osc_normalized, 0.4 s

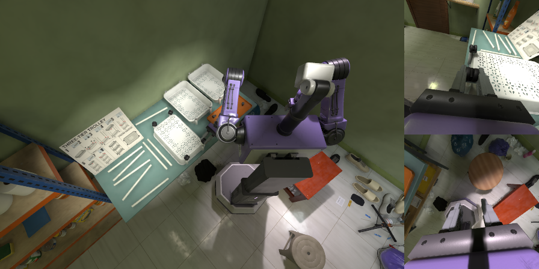R 409 -252 163, 18 0 -98, 0 -100 0, 44. L 171 360 140, -63 68 -37, 73 69 1, 26. Base. Camera -324 342 1259, 44 2 -90, 1 -100 -2

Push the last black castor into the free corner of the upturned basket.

[0.000, 0.000, 0.000, 0.000, 0.000, 0.000, 0.06, -0.002, -0.001, 0.089, 0.000, 0.000, 0.000, 1.00, 0.000, 0.000, 0.000]
